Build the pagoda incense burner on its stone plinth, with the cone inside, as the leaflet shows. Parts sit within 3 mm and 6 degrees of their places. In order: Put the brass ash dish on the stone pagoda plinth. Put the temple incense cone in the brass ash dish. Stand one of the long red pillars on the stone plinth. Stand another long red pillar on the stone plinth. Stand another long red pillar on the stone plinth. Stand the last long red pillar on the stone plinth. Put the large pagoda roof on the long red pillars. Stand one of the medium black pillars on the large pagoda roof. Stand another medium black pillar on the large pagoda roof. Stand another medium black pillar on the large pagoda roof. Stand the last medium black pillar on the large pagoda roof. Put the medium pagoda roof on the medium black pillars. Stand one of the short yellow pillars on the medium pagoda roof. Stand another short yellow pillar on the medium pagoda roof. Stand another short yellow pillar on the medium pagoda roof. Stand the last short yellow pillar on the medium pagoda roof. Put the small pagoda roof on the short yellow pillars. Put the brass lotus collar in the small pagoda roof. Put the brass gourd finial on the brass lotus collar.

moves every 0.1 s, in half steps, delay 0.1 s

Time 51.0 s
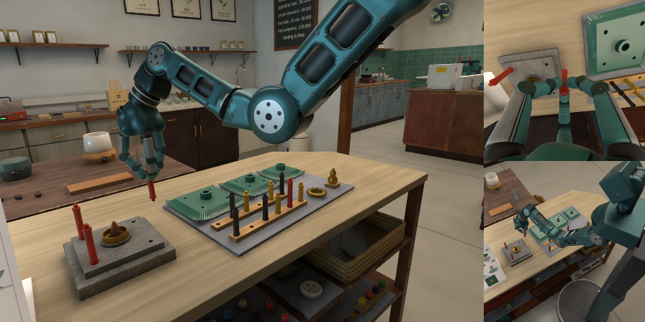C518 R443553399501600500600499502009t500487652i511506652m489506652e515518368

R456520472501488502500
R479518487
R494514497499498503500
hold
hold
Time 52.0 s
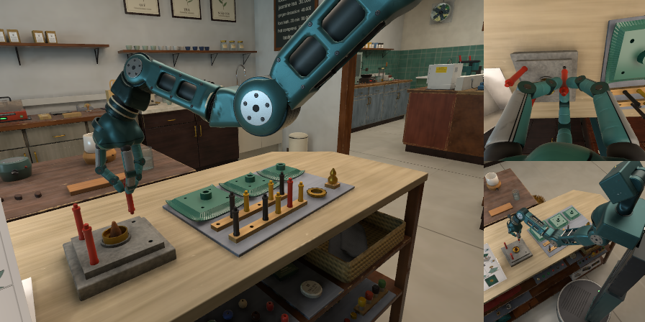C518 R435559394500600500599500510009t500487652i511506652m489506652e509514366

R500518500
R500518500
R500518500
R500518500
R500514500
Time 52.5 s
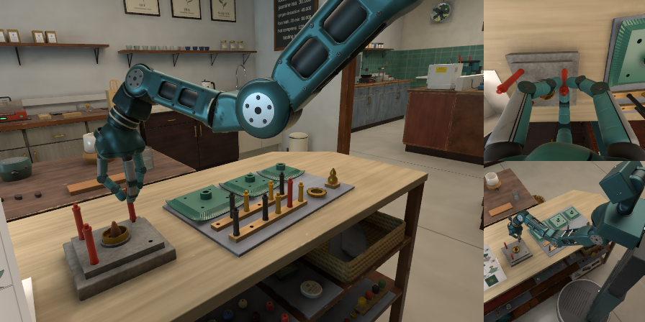C518 R435564394500600500599500510009t500487652i511506652m489506652e510515366

R500510500
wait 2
R500500500t500507496i491495495m510494494
Rt500502499i497498499m503498499
R500498500t500499500i501500500m499500500
Rt500499500m499501500
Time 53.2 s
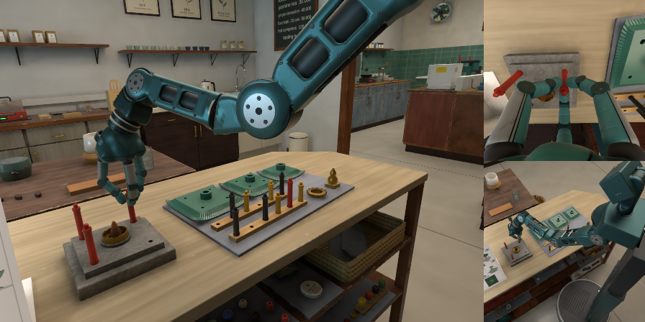C518 R435565394500600500599500510010t500486652i511507652m489507652e510515365

R500500500t500498500i501501500m499501500
Rt500498500i502501500m498501500
Rt500494500i505503500m494503500
Rt500490500i510506500m490506500
hold
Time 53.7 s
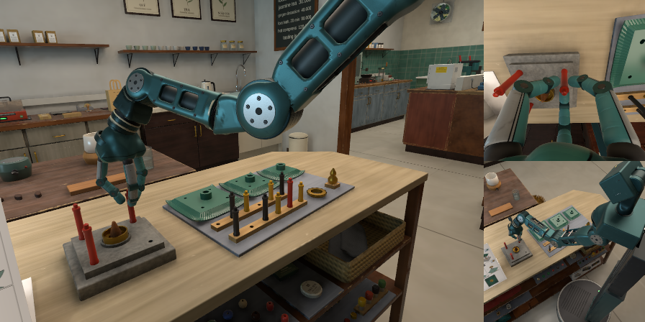C518 R435565394500600500599500510020t500481652i515509652m484509653e510515365

hold
hold
R500482500
R500464500
R503448501
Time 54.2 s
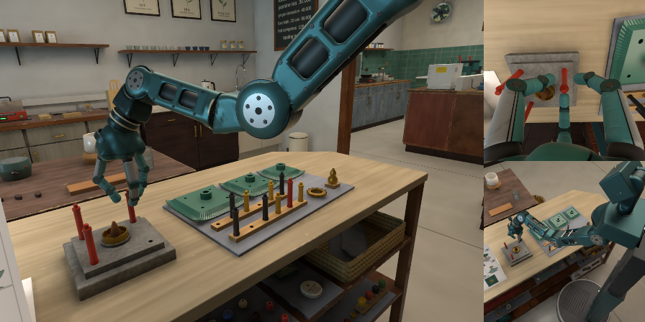C518 R435563394500600500599500510036t500474652i523513652m477513653e510515365

R508446502
R531456510499506498500
R557472515499512498500
R587486521499518498500
R604490527500522500500
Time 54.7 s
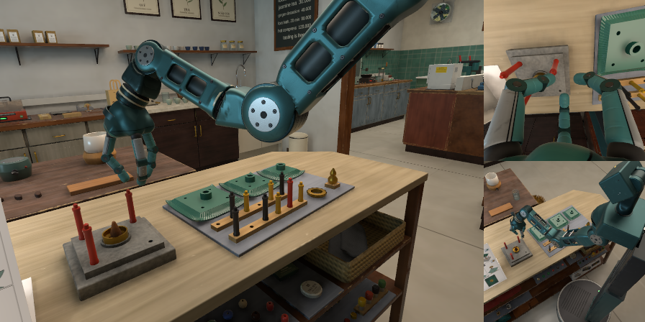C518 R443552396500600500600500505036t500474652i523513652m477513653e513517366

R615496530500526500500
R618500531499528498500
R615504530501530497500
R615506530501530497500
R615508530499532498500
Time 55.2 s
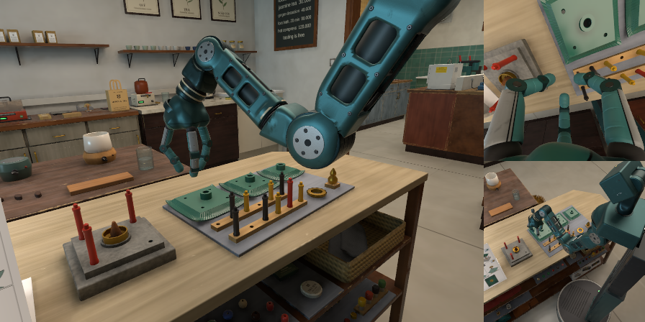C518 R472551403499600500598501481036t500474652i523513652m477513653e530528364

R616510532499534498500
R616512532499536498500
R615512530499538498500
R614514528501540497500
R612516529501540497500
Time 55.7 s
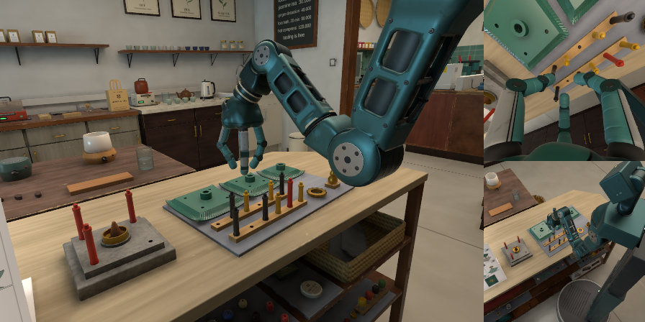C518 R501554410499600500588501452036t500474652i523513652m477513653e547534358

R605518529501540497500
R594520526501536497500
R574524519501528497500
R552526514500520500500
R527522507500512500500
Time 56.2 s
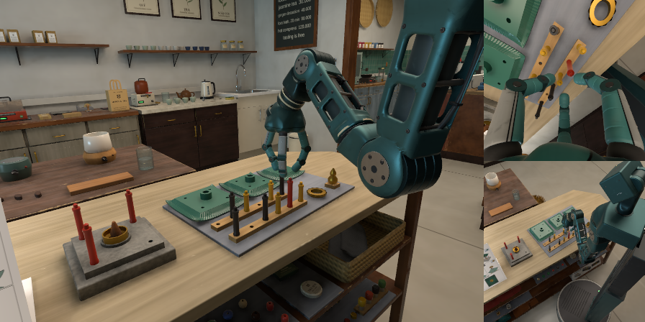C518 R525559416500600500569500428036t500474652i523513652m477513653e556537352

R508516502
R500508500501500497500
hold
hold
R499512503500498500500t500502501i498499500m503498500
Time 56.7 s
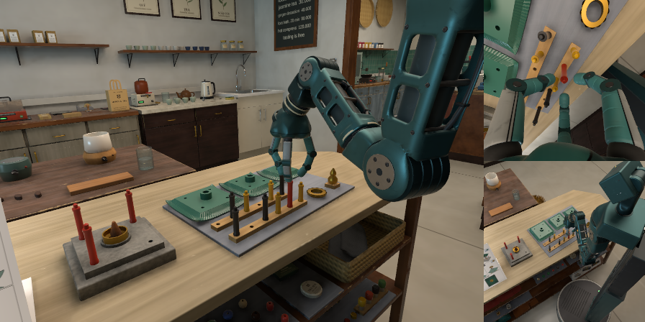C518 R527562416500600500567500425036t500474652i523513652m477513653e558537349

R499526503500494500500t500504501i496498500m505497500
R498534501t500504500
R498534501t500506500i496498500m505497500
R500526500t500506500i496497500m505497500
R500516500t500505500i496498500m505497500
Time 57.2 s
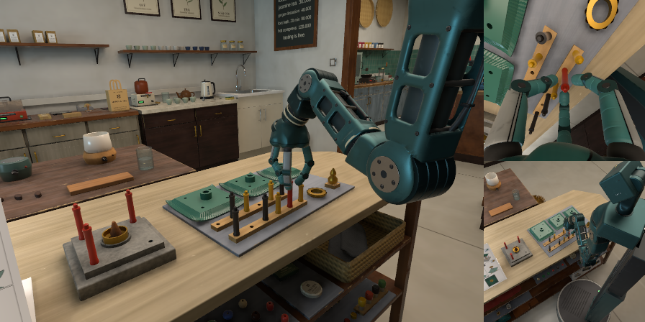C518 R527569417500600499569499427025t500480653i519511652m483510653e559537347

R500506500t500506500i496497500m505497500
Rt500506500i496497500m505497500
Rt500506500i495497500m505497500
Rt500506500i495497500m505497500
Rt500503498i496498498m505497497
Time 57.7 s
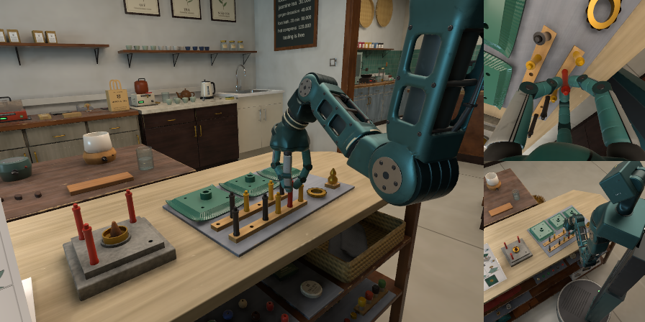C518 R527570417500600500569500427011t500488653i514508653m488507654e559537346

Rt500507495i491495494m510494493
R500500500t500510493i485492490m515491489
R500488500m514492491
R500472500i486492492
R495450499500498500500
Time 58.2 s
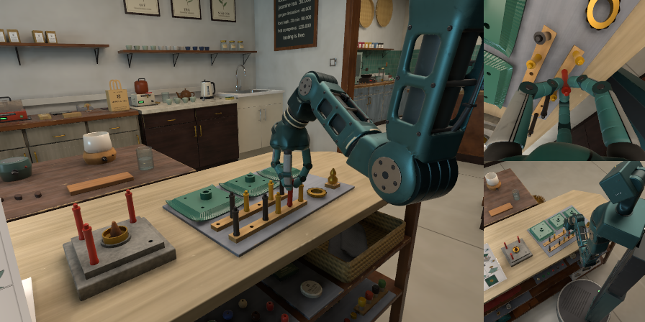C518 R527568417500600500569500427009t500489652i513508652m490506652e559537347

R486436496500494500500
R460432491500484500500
R434438483500474500500
R415448473500466500500
R406462467498462501500
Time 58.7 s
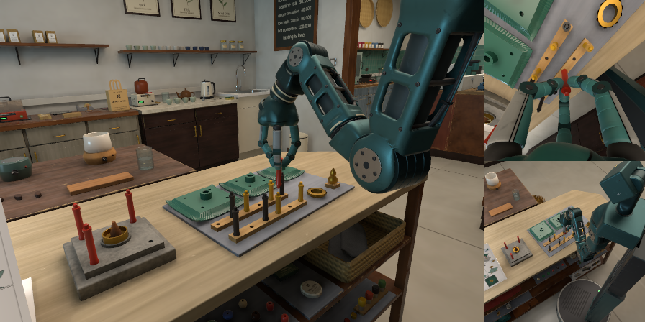C518 R518553414500600501578500437009t500489652i513508652m490506652e554536355

R401472461498462501500
R400480457498462501500
R403488453500462500500
R403492450498462501500
R403496446498462501500
